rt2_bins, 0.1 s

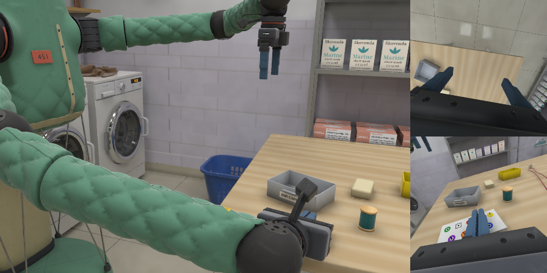R 1048 -283 833, 10 98 -19, 99 -10 0, 2. L 853 124 1046, 0 0 -100, 0 100 0, 110. Camera 1122 -904 1157, -40 87 -28, 91 42 1

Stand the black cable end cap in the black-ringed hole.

0 128 128 128 128 128 128 229 128 128 128 128 128 128 0
